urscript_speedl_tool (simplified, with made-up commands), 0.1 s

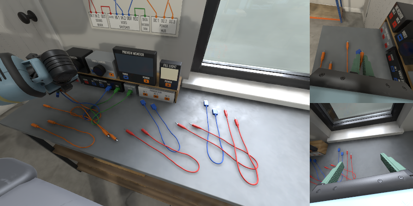R 432 169 155, 10 71 70, 99 1 -15, 110. L -404 334 412, -60 71 37, 52 0 85, 10. Base. Head 17 46. Camera 433, 0 72 70, 100 0 0

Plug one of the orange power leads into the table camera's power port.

right: speedl(in_tool([0.000, 0.000, 0.000, 0.00, 0.00, 0.00]), a=5)
right: rq_move(0)
left: speedl(in_tool([-0.045, 0.084, -0.085, -0.69, -0.01, 0.69]), a=5)
left: rq_move(255)
set_base([0.000, 0.000, 0.00])
set_head([0.00, 0.00])
